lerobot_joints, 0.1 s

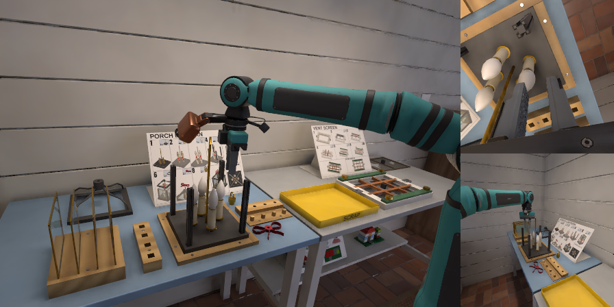R joints -21 -1 90 1 90 -42, 613 213 264, 1 2 -100, -89 46 0, 22. Base. Camera 78 728 555, 69 -65 -31, -67 -74 7
{"j1.pos": -20.8, "j2.pos": -0.8, "j3.pos": 89.8, "j4.pos": 0.8, "j5.pos": 89.6, "j6.pos": -42.0, "grip.pos": 20, "forward.pos": 0.0, "left.pos": 0.0, "turn_left.pos": 0.0}

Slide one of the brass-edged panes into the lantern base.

{"j1.pos": -25.3, "j2.pos": 3.1, "j3.pos": 84.5, "j4.pos": 1.4, "j5.pos": 88.0, "j6.pos": -22.0, "grip.pos": 20, "forward.pos": 0.0, "left.pos": 0.0, "turn_left.pos": 0.0}
